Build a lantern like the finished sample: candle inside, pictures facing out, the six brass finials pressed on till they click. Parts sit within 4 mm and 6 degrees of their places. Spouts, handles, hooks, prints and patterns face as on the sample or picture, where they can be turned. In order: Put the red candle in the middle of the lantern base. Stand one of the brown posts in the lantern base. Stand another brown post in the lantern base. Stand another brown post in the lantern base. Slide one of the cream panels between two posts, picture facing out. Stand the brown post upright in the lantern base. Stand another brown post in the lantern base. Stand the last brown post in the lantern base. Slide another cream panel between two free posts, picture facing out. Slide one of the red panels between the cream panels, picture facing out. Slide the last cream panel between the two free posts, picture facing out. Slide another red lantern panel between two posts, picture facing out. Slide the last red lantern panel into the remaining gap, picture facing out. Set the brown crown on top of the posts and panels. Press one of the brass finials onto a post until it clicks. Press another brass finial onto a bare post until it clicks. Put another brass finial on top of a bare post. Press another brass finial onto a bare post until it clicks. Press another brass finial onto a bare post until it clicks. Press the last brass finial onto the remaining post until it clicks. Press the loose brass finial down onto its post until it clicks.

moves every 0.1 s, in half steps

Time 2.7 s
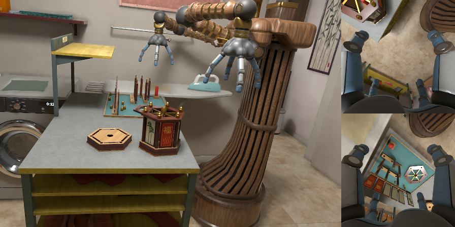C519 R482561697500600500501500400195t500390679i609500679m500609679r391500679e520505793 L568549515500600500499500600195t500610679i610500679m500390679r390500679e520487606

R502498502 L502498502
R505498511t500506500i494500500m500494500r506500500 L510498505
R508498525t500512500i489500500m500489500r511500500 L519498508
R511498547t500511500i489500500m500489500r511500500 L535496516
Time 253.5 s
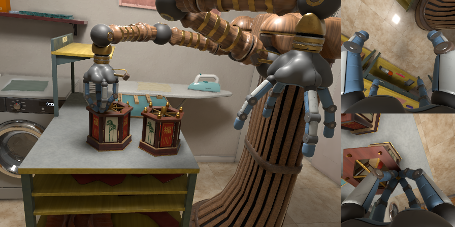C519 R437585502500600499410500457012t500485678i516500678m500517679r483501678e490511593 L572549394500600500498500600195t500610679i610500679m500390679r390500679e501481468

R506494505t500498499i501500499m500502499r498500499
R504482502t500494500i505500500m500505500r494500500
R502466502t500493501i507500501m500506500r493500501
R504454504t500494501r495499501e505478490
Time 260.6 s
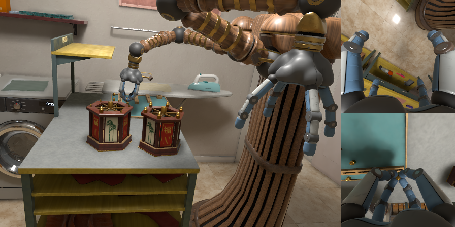C519 R447605609487599499438491422011t500485677i516500677m500516677r485500677e517514695 L572548394500600500498500600195t500610679i610500679m500390679r390500679e501482468

R502460402500512500500t500506496i488500493m500490494r512500493e444486434
R502460402500512500500m500490495e445486428
R500456403498510498500r512501494e449482426
R502458404498510498500t500506497e452484423
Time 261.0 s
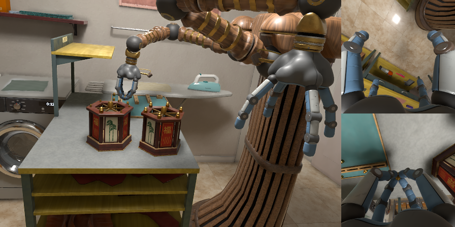C519 R447596587488599500431492428011t500485677i515500677m500515677r485500677e505509680 L572549394500600500498500600195t500610679i610500679m500390679r390500679e501481468

R502458404500510500500e454486419
R502458404500510500500e460486422
R502458406498510500500e462484416
R502458404498512500500e467482414
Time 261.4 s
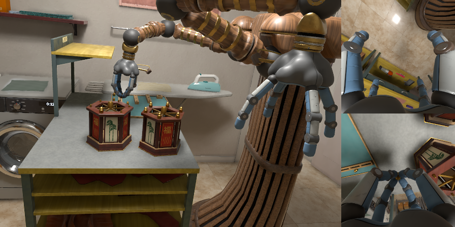C519 R447587565489599501425492434011t500485677i515500677m500515677r485500677e497505662 L572549394500600500498500600195t500610679i610500679m500390679r390500679e501481468

R502458406500512500500
R501458408500510500500
R502464420498508500500
R502474438498506502500e486490436
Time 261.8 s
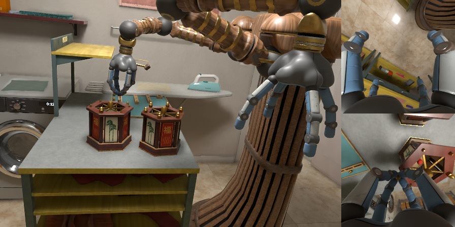C519 R447579545489599502420493440011t500485677i515500677m500515677r485500677e491502644 L572549394500600500498500600195t500610679i610500679m500390679r390500679e501481468

R502492462500504502500
R502504482
R502506496498502500500
hold
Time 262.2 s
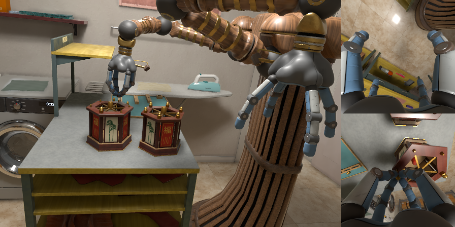C519 R447579541489599502419492442011t500485677i515500677m500515677r485500677e490501638 L572549394500600500498500600195t500610679i610500679m500390679r390500679e501481468

hold
hold
hold
hold
hold
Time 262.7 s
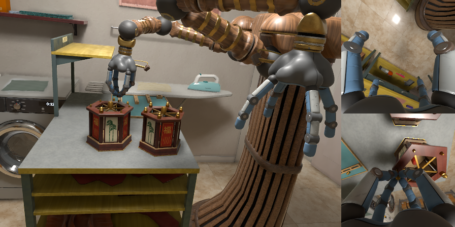C519 R447579541489599502419492442011t500485677i515500677m500515677r485500677e490502638 L572549394500600500498500600195t500610679i610500679m500390679r390500679e501481468

R502500504
hold
R504498504
hold
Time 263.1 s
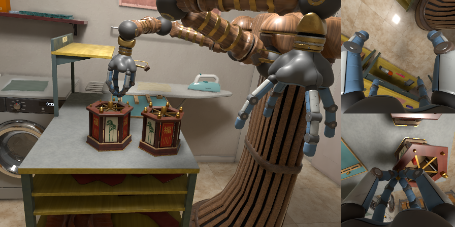C519 R447579541489599502419492442011t500485677i515500677m500515677r485500677e490502638 L572549394500600500498500600195t500610679i610500679m500390679r390500679e501481468

hold
R502506502
R502512504498500498500
R502514504
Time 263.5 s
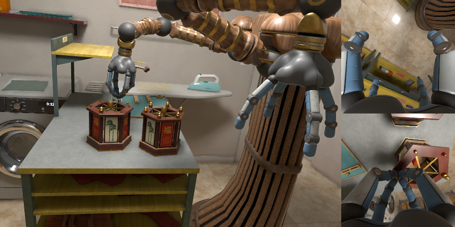C519 R447581541490600501419493442011t500485677i515500677m500515677r485500677e490503639 L572549394500600500498500600195t500610679i610500679m500390679r390500679e501481468

R502512502498500498500
R502512502
R504510502
R504510504m499491495r513501493
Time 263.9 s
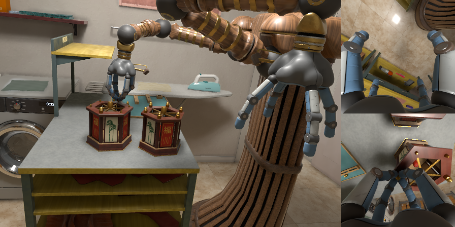C519 R448584541491600501419493442011t500485677i515500677m500515677r485500677e490505639 L572549394500600500498500600195t500610679i610500679m500390679r390500679e501481468

R504510504
hold
hold
hold
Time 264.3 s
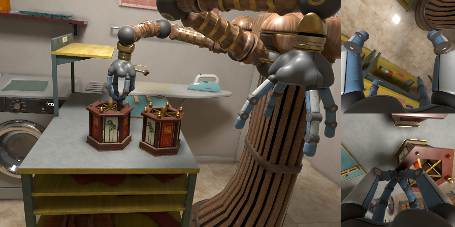C519 R448585541491600501419493442011t500485677i515500677m500515677r485500677e489506639 L572549394500600500498500600195t500610679i610500679m500390679r390500679e501481468

R502508502t500510494i482499489m499484491r519501488
R502516504t500513493i479499487m500481488r523501485
R504524504t500513492i479499486m500480487e498510498
R504530504r523501485
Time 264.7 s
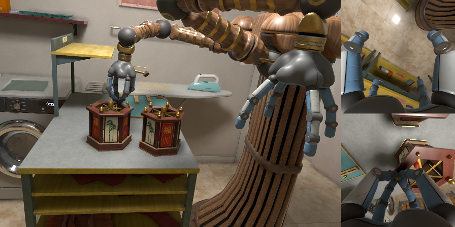C519 R448586542491600500419493442009t500486676i515500676m500515676r486500677e489506639 L573549394500600500498500600195t500610679i610500679m500390679r390500679e501481468

R503536506t500513492i479500486r522500486
R501540506
R501542506
hold
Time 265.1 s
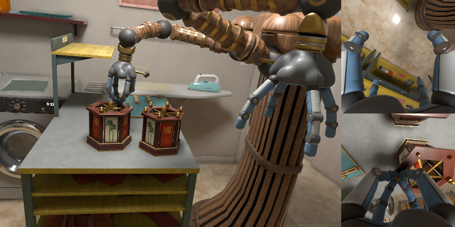C519 R448587542490599500419492442009t500486676i514501675m500515676r485501676e489507639 L573549394500600500498500600195t500610679i610500679m500390679r390500679e501482468

hold
R502514504t500506497i489499495m500489495r512500494
R502492502t500500501i499500500m500499500r501500500
R500490500t500499500i501500500m500501500r499500500
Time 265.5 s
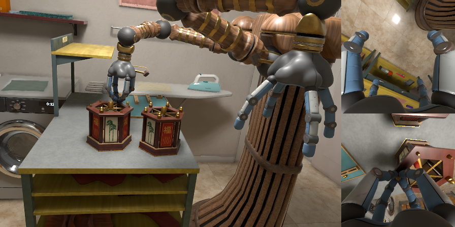C519 R447586541491600501419493442012t500485677i516501677m500517677r484501677e489507639 L572549394500600500498500600195t500610679i610500679m500390679r390500679e501482468

Rt500499499i501500499m500501499r499500499
Rt500498499i501500499m500502499r499500499
R506492503i501500499r499500499
R504482502e501488494
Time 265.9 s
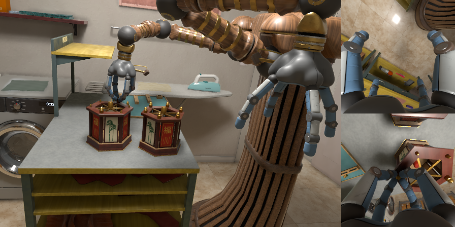C519 R448585541491600501419493442016t500483676i517501676m500519676r482501676e489506639 L573549394500600500498500600195t500610679i610500679m500390679r390500679e501481468

R502470502
R504458504t500498501i502500501m500501501r497500501
R507454507t500496502i504500502m500503502r496500502
R520464516500498500500t500495502i505499502m500504502r495499502
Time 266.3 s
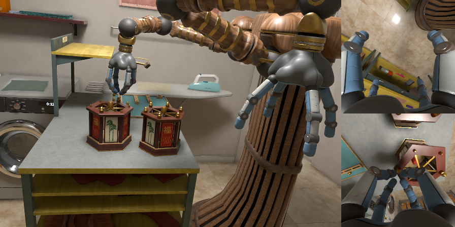C519 R449576542491600501419493441020t500480677i520501677m500520677r480501677e490501640 L572549394500600500498500600195t500610679i610500679m500390679r390500679e501481468

R533480530500496500500t500496502i504499502m500503502e509484527
R536494560502494498500t500497501i503499502m500502501e515490552
R531506588502490498500m500502501r498500501e522502579
R518520602500490498500e527514589
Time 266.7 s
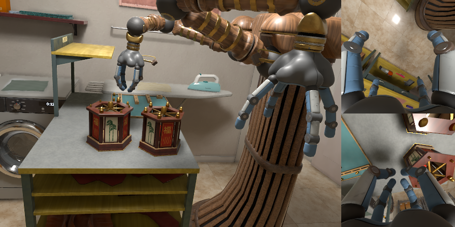C519 R455575554491600501422493437026t500477679i523500679m500523678r477500678e494499653 L572549394500600500498500600195t500610679i610500679m500390679r390500679e501481468

R505530607500492496500e529522587
R495534606500492496500e530526579
R491536604500490496500e533528576
R490538601500492496500e533524568
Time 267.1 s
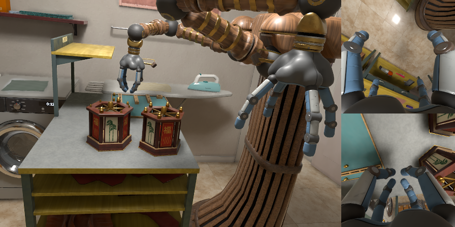C519 R454584580493600500427495431027t500477679i524500679m500524679r476500679e502503672 L572549394500600500498500600195t500610679i610500679m500390679r390500679e501481467

R488538601500492498500e534524562
R487536603500492498500e536526560
R489538605502492496500e538526558
R487538603502492498500e537526552
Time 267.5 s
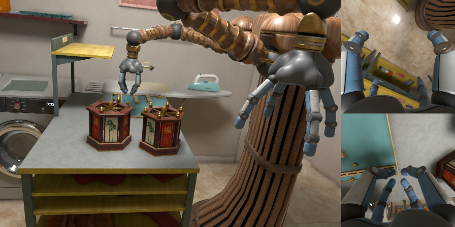C519 R451593603496600500432497427027t500477679i524500679m500524679r476500679e511508687 L572549394500600500498500600195t500610679i610500679m500390679r390500679e501481467

R488536601500492498500e539524550
R488538601500492498500e538526546
R488538601500492498500e538526542
R488536601500494498500e535526536
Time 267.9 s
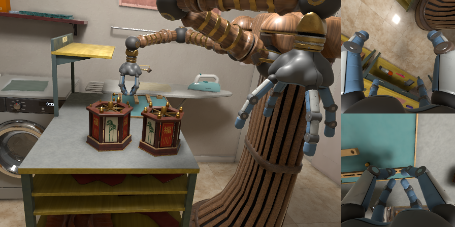C519 R447601626498600500437498423027t500477679i524500679m500524679r476500679e520514699 L572549394500600500498500600195t500610679i610500679m500390679r390500679e501481467

R490538601502494498500e535524534
R488536601502492498500e529522527
R488536599500492498500e526526523
R489534593500492500500e524526521
